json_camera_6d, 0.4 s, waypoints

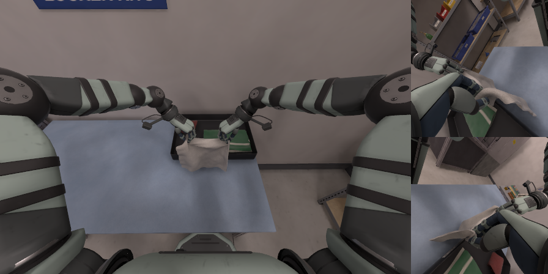R 88 13 561, 0 64 77, -96 21 -17, 2, tips 12 28 105, 19 40 105, 3 46 106, -11 38 102. L -79 10 563, 0 64 77, -97 -20 16, 3, tips 14 -33 103, 18 -50 106, 4 -47 105, -11 -43 102. Base. Head 0 50. Camera 1467, 0 -64 -77
{"right": {"position": [0.088, 0.013, 0.561], "rotation": [0.269, 0.740, -0.617, -0.963, 0.206, -0.173], "gripper": 0.002, "thumb": [0.012, 0.028, 0.105], "index": [0.019, 0.040, 0.105], "middle": [0.003, 0.046, 0.106], "ring": [-0.011, 0.038, 0.102]}, "left": {"position": [-0.079, 0.010, 0.563], "rotation": [-0.257, 0.743, -0.618, -0.967, -0.199, 0.162], "gripper": 0.003, "thumb": [0.014, -0.033, 0.103], "index": [0.018, -0.050, 0.106], "middle": [0.004, -0.047, 0.105], "ring": [-0.011, -0.043, 0.102]}, "base": [0.000, 0.000, 0.000], "head": [0.000, 0.872]}

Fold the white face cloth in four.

{"right": {"position": [0.089, 0.093, 0.548], "rotation": [0.261, 0.741, -0.619, -0.965, 0.201, -0.166], "gripper": 0.000, "thumb": [0.014, 0.045, 0.099], "index": [0.016, 0.030, 0.100], "middle": [0.004, 0.041, 0.103], "ring": [-0.010, 0.039, 0.102]}, "left": {"position": [-0.079, 0.089, 0.552], "rotation": [-0.258, 0.744, -0.617, -0.966, -0.201, 0.161], "gripper": 0.000, "thumb": [0.014, -0.042, 0.100], "index": [0.017, -0.041, 0.102], "middle": [0.004, -0.044, 0.104], "ring": [-0.011, -0.043, 0.102]}, "base": [0.000, 0.000, 0.000], "head": [0.000, 0.871]}
